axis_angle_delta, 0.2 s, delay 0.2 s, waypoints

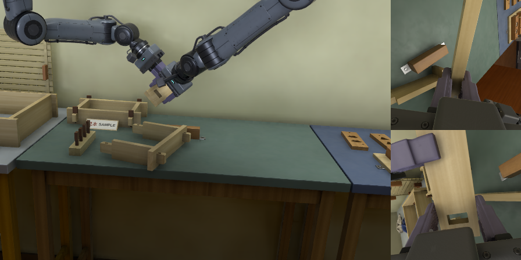R 230 -159 175, 58 56 -59, -10 -67 -74, 58. L 315 -171 199, -6 -72 -69, -41 -61 67, 16. Base. Camera -1070 -367 484, 95 6 -31, 9 -99 6

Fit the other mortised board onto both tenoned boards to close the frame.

right position: 0.0 0.0 0.0; rotation: 0.95 -0.24 -0.20 0.1; gripper: 7.5
left position: 0.0 0.0 0.0; rotation: 0.72 0.44 0.54 0.1; gripper: 0.0
base: 0.0 0.0 0.0
